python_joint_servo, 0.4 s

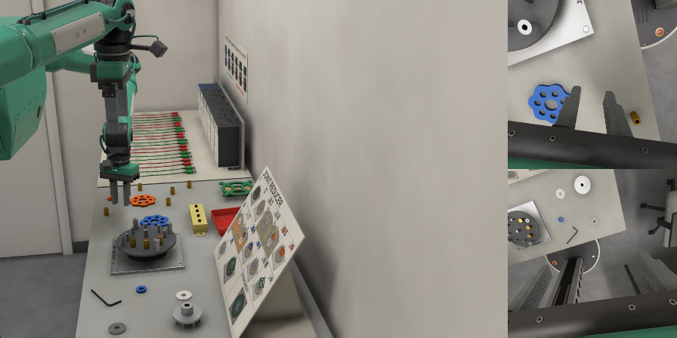R joints 125 65 -100 128 114 -98 63, 410 -288 510, 0 0 -100, 0 -100 0, 110. L joints 64 56 -112 133 -132 68 -25, 310 213 100, -2 -6 -100, -92 38 0, 30. Torso joints 817. Base. Camera 609 -1414 843, 6 93 -37, 100 -6 1
right.servo_j([2.174, 1.140, -1.748, 2.231, 1.998, -1.711, 1.100])
right.gripper.move(0.110)
left.servo_j([1.112, 0.970, -1.959, 2.315, -2.298, 1.179, -0.438])
left.gripper.move(0.030)
torso.move(0.817)
base.move(0.000, 0.000, 0.000)

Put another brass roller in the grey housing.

right.servo_j([2.173, 1.139, -1.748, 2.229, 1.997, -1.711, 1.099])
left.servo_j([1.008, 1.215, -2.053, 2.354, -2.513, 1.081, -0.524])
